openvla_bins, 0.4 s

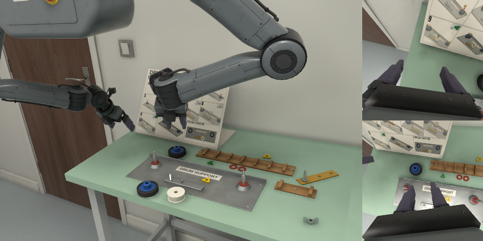R -15 11 1062, 16 56 81, 98 1 -20, 40. L -251 23 1341, 31 54 78, 89 11 -44, 94. Base. Camera 608, -8 -92 -39

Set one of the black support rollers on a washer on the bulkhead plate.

143 132 120 132 127 126 110 128 128 128 128 128 128 255 128 128 128
